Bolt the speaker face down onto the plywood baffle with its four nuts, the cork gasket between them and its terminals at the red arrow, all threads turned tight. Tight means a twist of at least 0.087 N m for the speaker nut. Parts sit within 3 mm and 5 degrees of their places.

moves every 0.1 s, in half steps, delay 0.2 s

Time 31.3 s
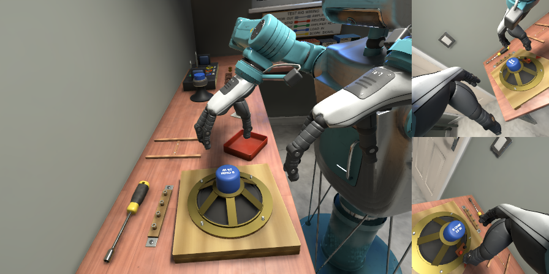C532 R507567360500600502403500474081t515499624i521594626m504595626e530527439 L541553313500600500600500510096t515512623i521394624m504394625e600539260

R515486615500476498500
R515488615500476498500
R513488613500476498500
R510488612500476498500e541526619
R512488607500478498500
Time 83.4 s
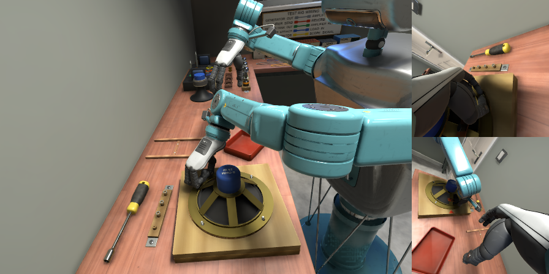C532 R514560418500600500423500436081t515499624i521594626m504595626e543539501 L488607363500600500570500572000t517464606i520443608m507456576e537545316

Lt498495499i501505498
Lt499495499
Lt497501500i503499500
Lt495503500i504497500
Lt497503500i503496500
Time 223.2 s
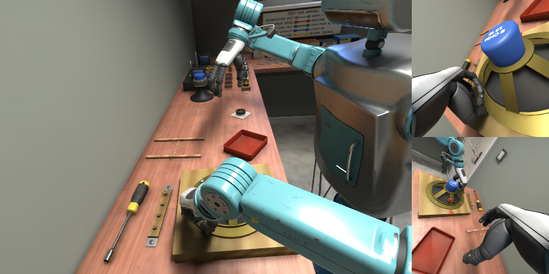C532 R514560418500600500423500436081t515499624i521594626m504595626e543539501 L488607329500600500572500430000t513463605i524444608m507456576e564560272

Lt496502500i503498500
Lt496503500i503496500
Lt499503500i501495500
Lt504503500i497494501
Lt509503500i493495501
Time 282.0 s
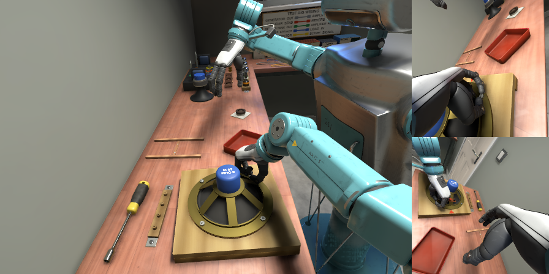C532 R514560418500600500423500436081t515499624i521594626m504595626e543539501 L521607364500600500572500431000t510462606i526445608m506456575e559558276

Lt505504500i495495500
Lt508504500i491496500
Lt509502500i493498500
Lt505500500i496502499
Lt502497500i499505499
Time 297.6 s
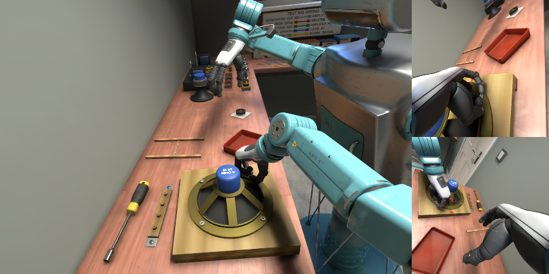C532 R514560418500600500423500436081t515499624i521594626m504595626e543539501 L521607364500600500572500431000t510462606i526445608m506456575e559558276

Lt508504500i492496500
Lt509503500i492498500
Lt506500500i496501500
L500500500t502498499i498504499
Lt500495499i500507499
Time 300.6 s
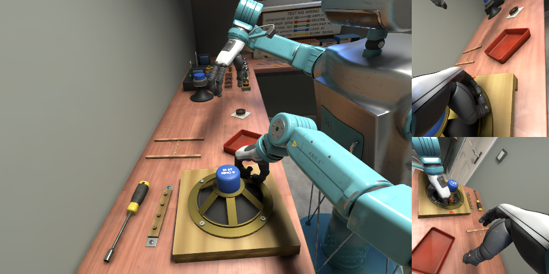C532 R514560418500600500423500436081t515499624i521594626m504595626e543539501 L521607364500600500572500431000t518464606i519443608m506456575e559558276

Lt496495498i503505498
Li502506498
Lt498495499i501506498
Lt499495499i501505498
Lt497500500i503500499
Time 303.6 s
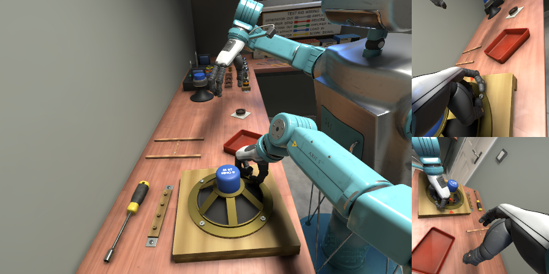C532 R514560418500600500423500436081t515499624i521594626m504595626e543539501 L522607364500600500572500430000t510464605i527442607m506456575e559558276

Lt507501500i495500500
Lt503498500i498504500
Lt500495499i500507499
Lt500494499i501507499
Lt499496499
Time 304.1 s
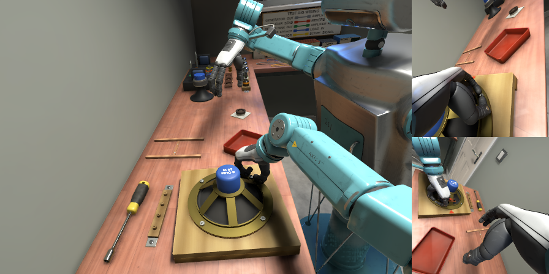C532 R514560418500600500423500436081t515499624i521594626m504595626e543539501 L521607364500600500572500431002t519466605i518441607m506456575e559558276

Lt498497499
Li501505498
Lt497496499i502505498
Lt497496499i503505498
Lt497495499i503505498
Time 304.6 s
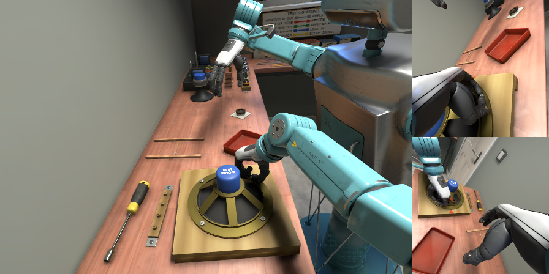C532 R514560418500600500423500436081t515499624i521594626m504595626e543539501 L521607364500600500572500431000t517464606i519443608m506456575e559558276

Lt497495499i502506498
hold
Li500505498
Lt497501499i503500499
Lt495503499i504497499
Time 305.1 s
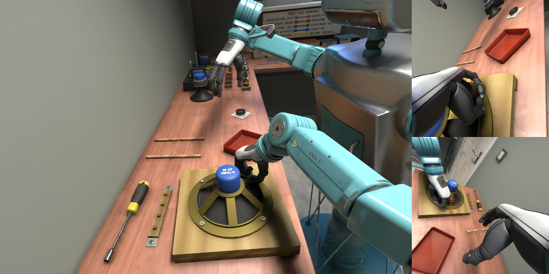C532 R514560418500600500423500436081t515499624i521594626m504595626e543539501 L521607364500600500572500431000t512462606i524445608m506456575e559558276

Lt497503500
Lt501504500i498495500
Lt506504500i494496500
Lt509504500i491496500
Lt508501500i493499500
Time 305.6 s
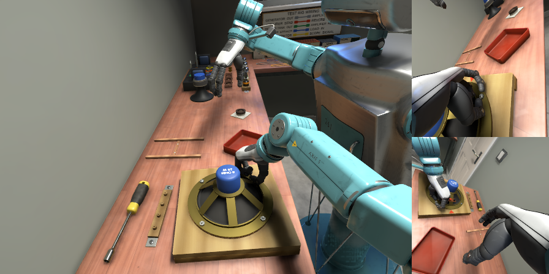C532 R514560418500600500423500436081t515499624i521594626m504595626e543539501 L522607364500600500572500431001t510465605i526441607m506456575e559558276

Lt504499500i496502500
Lt501496499i499506499
Lt500495499i501507499
Lt499496500i501506499
Lt499497500
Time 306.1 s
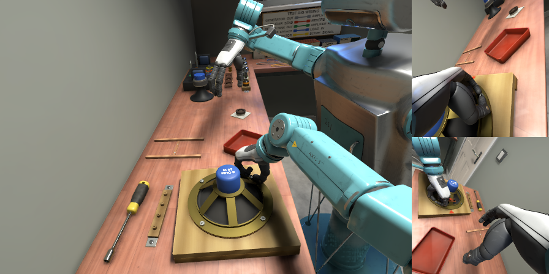C532 R514560418500600500423500436081t515499624i521594626m504595626e543539501 L521607364500600500572500431001t519465605i518442607m506456575e559558276

Lt498497499
Lt497496498i502505498
Lt497496498i503505498
Lt497495498i503505498
Lt497495498i502506498
Lt498495499i502506498
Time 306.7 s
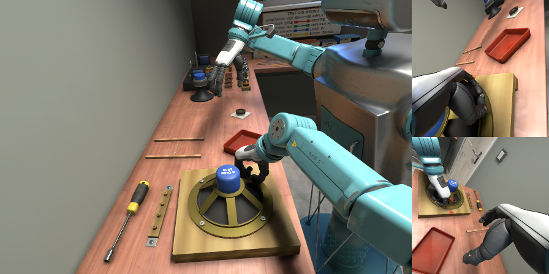C532 R514560418500600500423500436081t515499624i521594626m504595626e543539501 L521607364500600500572500431000t515464606i520443608m506456575e559558276

Lt499495499
Lt497500500i502501500
Lt496502500i503498500
Li503497499
Lt499504500i500496500
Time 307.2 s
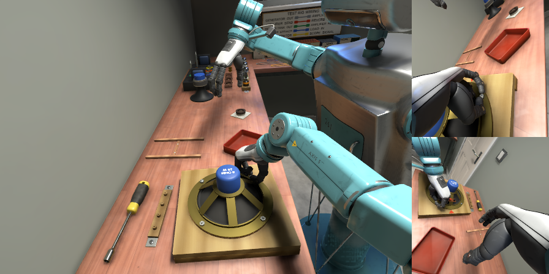C532 R514560418500600500423500436081t515499624i521594626m504595626e543539501 L521607364500600500572500431000t511462606i526445608m506456575e559558276

Lt504504500i496495500
Lt508504500i492496500
Lt509503500i492497500
Lt506500500i495501500
Lt502498499i498505499
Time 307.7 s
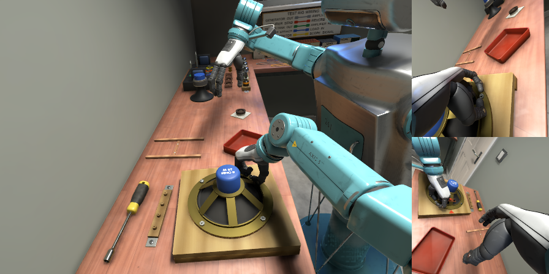C532 R514560418500600500423500436081t515499624i521594626m504595626e543539501 L521607363500600500572500431003t513466606i523439608m506456575e559558276

Lt500495499i500507498
Lt499495499i501507498
hold
Lt498497499
Lt498497499i502504498
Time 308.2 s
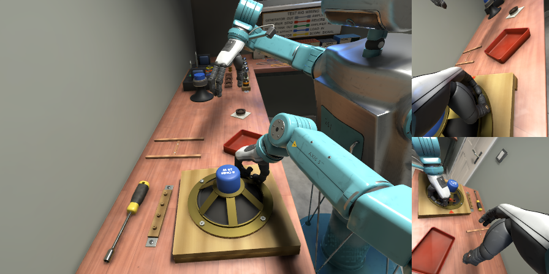C532 R514560418500600500423500436081t515499624i521594626m504595626e543539501 L521607364500600500572500431000t519464605i518443607m506456575e559558276

Lt497496499
Li503505498
Lt497496498i503505498
Lt497495498i502506498
Li501506498
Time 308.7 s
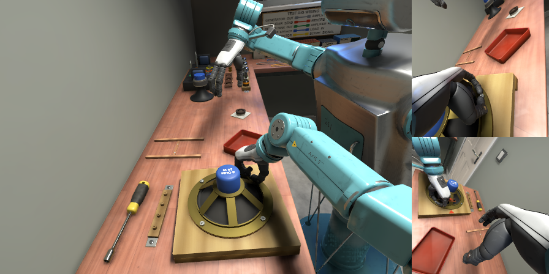C532 R514560418500600500423500436081t515499624i521594626m504595626e543539501 L521607364500600500572500430000t515463606i522443608m506456575e559558276

Lt497499500i502502500
Lt496501500i503499500
Lt495503500i503497500
Lt498503500i501496500
Lt502504500i497496500
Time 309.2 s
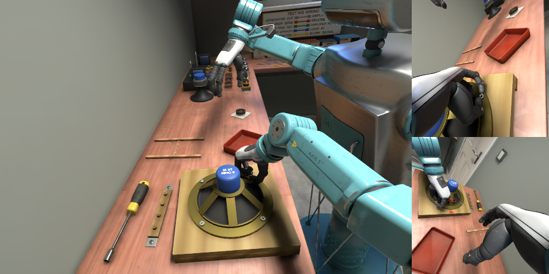C532 R514560418500600500423500436081t515499624i521594626m504595626e543539501 L522607364500600500572500430000t510462606i527445608m506456575e559558276

Lt507504500i493496500
Lt509503500i491497500
Lt507501500i494499500
Lt503499500i497503499
Lt501496500i500506499
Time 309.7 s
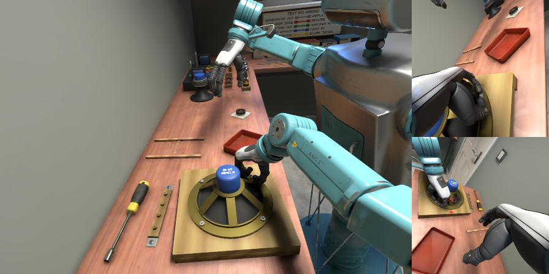C532 R514560418500600500423500436081t515499624i521594626m504595626e543539501 L521607363500600500572500431004t517467605i519439608m506456575e559558276

Lt500495499i501507498
Lt499496499
hold
Lt498497499i502505499
Lt497497499
Li503505498
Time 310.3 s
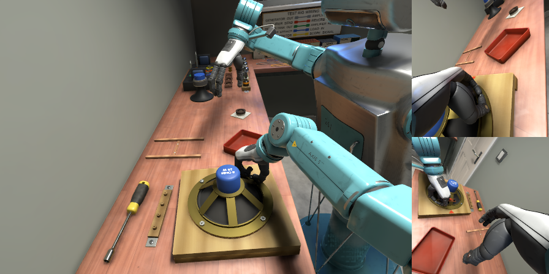C532 R514560418500600500423500436081t515499624i521594626m504595626e543539501 L521607364500600500572500431000t518464606i519443608m506456575e559558276

Lt497496499i503505498
Lt497495499i502505498
Li501505498
Lt498495498i500505498
Lt496501499i502500499
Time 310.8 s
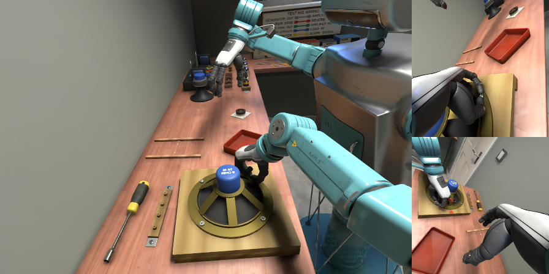C532 R514560418500600500423500436081t515499624i521594626m504595626e543539501 L521607364500600500572500431000t513463606i524444608m506456575e559558276

Lt495503499i504498499
Li503497500
Lt501504500i500496500
Lt505504500i494496500
Lt508504501i491496500
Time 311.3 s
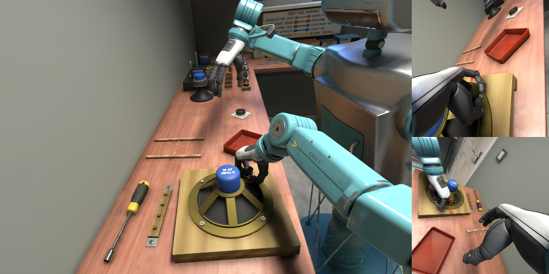C532 R514560418500600500423500436081t515499624i521594626m504595626e543539501 L522607364500600500572500430000t509464605i528443607m506456575e559558276

Lt508502500i492498500
Lt505499500i496501500
Lt502497499i499505499
Lt500494499i501507499
Li501507499
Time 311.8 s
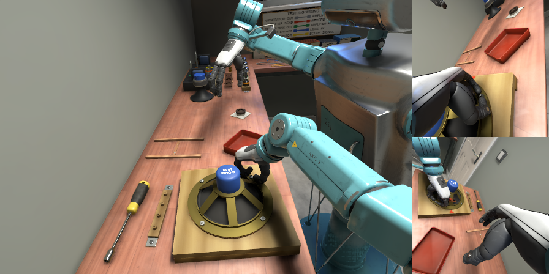C532 R514560418500600500423500436081t515499624i521594626m504595626e543539501 L521607364500600500572500431004t519467605i518439608m506456575e559558276

Lt499497500
Lt498497499
Li502504498
Lt497496499i503505498
Lt497496499i503505498
Lt497495499i503505498
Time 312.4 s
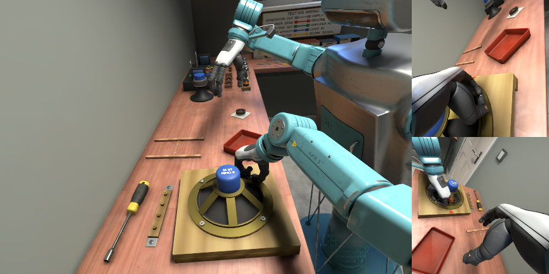C532 R514560418500600500423500436081t515499624i521594626m504595626e543539501 L521607364500600500572500431000t517464606i519443608m506456575e559558276

Lt498495499i502506498
Lt498495499
Lt497500499i502501499
Lt495502499i502498499
Li503497499
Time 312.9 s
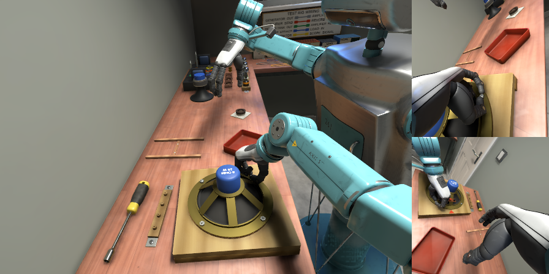C532 R514560418500600500423500436081t515499624i521594626m504595626e543539501 L521607364500600500572500431000t512462606i525445608m506456575e559558276

Lt499503500i501496500
Lt503504500i497496500
Lt507504500i492496500
Lt509503500i491497500
L500500500t506501500i494500500
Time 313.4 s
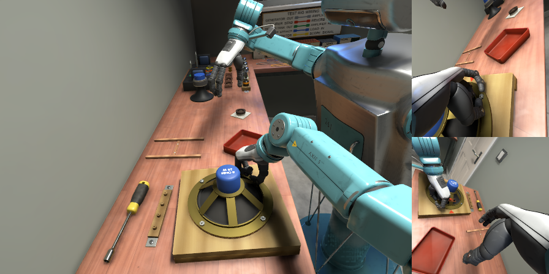C532 R514560418500600500423500436081t515499624i521594626m504595626e543539501 L522607364500600500572500431001t510465605i527441607m506456575e559558276

Lt503498500i498504500
Lt501495499i501507499
Lt500494499i501507498
Lt499496500
Lt498497499
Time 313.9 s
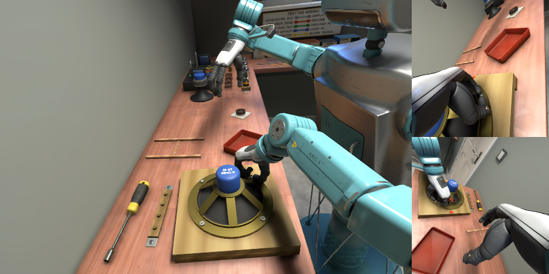C532 R514560418500600500423500436081t515499624i521594626m504595626e543539501 L521607363500600500572500431001t519465605i519442607m506456575e559558276

Lt498497499i502505498
Lt497497498
Lt497496499i503505498
Lt497496499i503506498
Lt497495499
Li501506498
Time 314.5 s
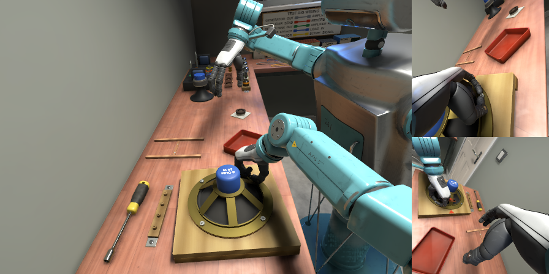C532 R514560418500600500423500436081t515499624i521594626m504595626e543539501 L521607364500600500572500431000t515463606i521443608m506456575e559558276

hold
Lt499498499i501503499
Lt496501499i502499499
Lt495503500i503497500
Lt498503500i502496500
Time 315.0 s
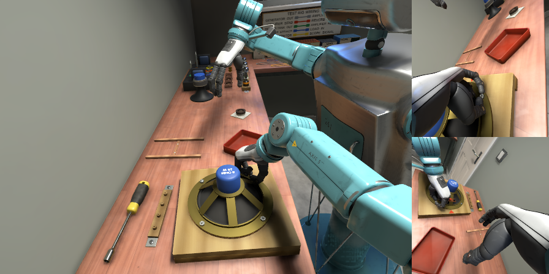C532 R514560418500600500423500436081t515499624i521594626m504595626e543539501 L521607364500600500572500431000t511462606i526445608m506456575e559558276

Lt501504500i498496500
Lt506504500i494496500
Lt508504500i492497500
Lt499500500i501500500
Lt500501501i499499500
